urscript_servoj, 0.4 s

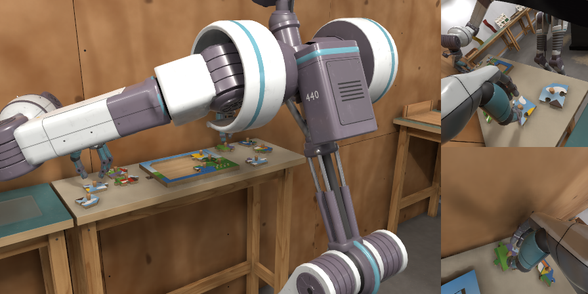R joints 88 46 -76 110 35 -104 106, 722 -241 60, 2 -2 -100, 65 -76 3, 34, tips 22 31 154, 33 85 155, 9 85 155. L joints 77 61 -57 91 113 -90 -90, 622 357 61, -2 -5 -100, 42 91 -5, 34, tips 21 -31 153, 34 -85 154, 9 -85 154. Torso joints 479. Base. Camera -664 704 552, 79 -53 -31, -56 -83 -1
servoj([1.5320, 0.8092, -1.3306, 1.9234, 0.6130, -1.8138, 1.8534]) # right
rq_move(182) # right
set_thumb([0.022, 0.031, 0.154]) # right
set_index([0.033, 0.085, 0.155]) # right
set_middle([0.009, 0.085, 0.155]) # right
servoj([1.3360, 1.0656, -0.9956, 1.5848, 1.9731, -1.5741, -1.5721]) # left
rq_move(182) # left
set_thumb([0.021, -0.031, 0.153]) # left
set_index([0.034, -0.085, 0.154]) # left
set_middle([0.009, -0.085, 0.154]) # left
set_torso([0.479])
set_base([0.000, 0.000, 0.0000])

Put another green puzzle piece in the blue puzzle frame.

servoj([1.5270, 0.8083, -1.3325, 1.9204, 0.6083, -1.8094, 1.8547]) # right
rq_move(185) # right
set_thumb([0.022, 0.033, 0.154]) # right
set_middle([0.009, 0.084, 0.155]) # right
servoj([1.3372, 1.0629, -0.9984, 1.5827, 1.9653, -1.5761, -1.5691]) # left
